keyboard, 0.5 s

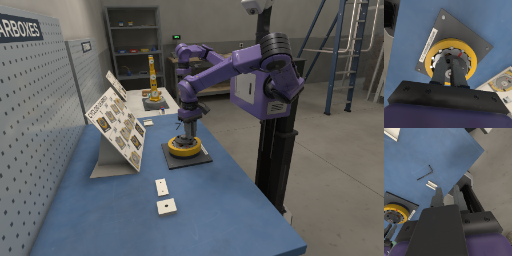R -53 312 1279, 0 100 0, 47 0 88, 26. L -19 409 846, 0 100 0, -81 0 -59, 17. Base. Camera 514, -1 41 91, 100 3 0

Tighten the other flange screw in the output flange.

L> q60
